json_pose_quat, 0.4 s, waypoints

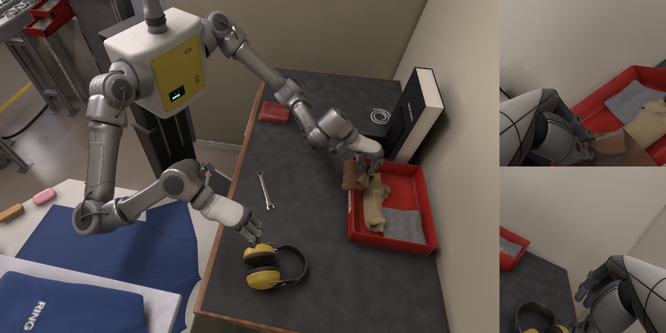R 658 -305 1119, 41 9 -91, 90 8 42, 28, tips 15 28 135, 25 72 136, 7 72 136, -11 74 131. L 821 165 1024, 28 5 -96, -89 -35 -27, 0, tips 17 -40 136, 26 -53 135, 7 -54 137, -11 -51 132. Base. Camera 863 -567 1820, -38 49 -78, 80 60 -1
{"right": {"position": [0.658, -0.305, 1.119], "rotation": [0.125, 0.655, 0.724, 0.177], "gripper": 0.028, "thumb": [0.015, 0.028, 0.135], "index": [0.025, 0.072, 0.136], "middle": [0.007, 0.072, 0.136], "ring": [-0.011, 0.074, 0.131]}, "left": {"position": [0.821, 0.165, 1.024], "rotation": [0.098, -0.816, 0.560, -0.101], "gripper": 0.000, "thumb": [0.017, -0.040, 0.136], "index": [0.026, -0.053, 0.135], "middle": [0.007, -0.054, 0.137], "ring": [-0.011, -0.051, 0.132]}, "base": [0.000, 0.000, 0.000]}

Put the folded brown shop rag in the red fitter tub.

{"right": {"position": [0.659, -0.305, 1.119], "thumb": [0.015, 0.028, 0.134], "index": [0.025, 0.072, 0.135]}, "left": {"position": [0.888, 0.199, 0.995], "rotation": [0.134, -0.810, 0.557, -0.125], "thumb": [0.019, -0.057, 0.131], "index": [0.023, -0.045, 0.132], "middle": [0.007, -0.048, 0.134]}}
